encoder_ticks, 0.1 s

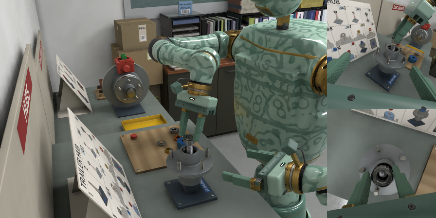R joints 101 8 -86 103 109 -106 -75, 446 58 201, 31 13 -94, 39 -92 0, 40. L joints 2 42 18 119 -90 80 -77, 417 253 203, 39 -90 -18, -92 -40 0, 110. Torso joints 333. Base. Camera 862 765 664, -39 -82 -42, -90 44 -4
3193,2144,1075,3222,3293,840,1200,40,2066,2531,2250,3404,1029,2960,1167,110,333,0,0,2048

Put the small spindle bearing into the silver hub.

3180,2144,1069,3221,3275,846,1197,35,2066,2530,2250,3404,1029,2960,1167,110,333,0,0,2048
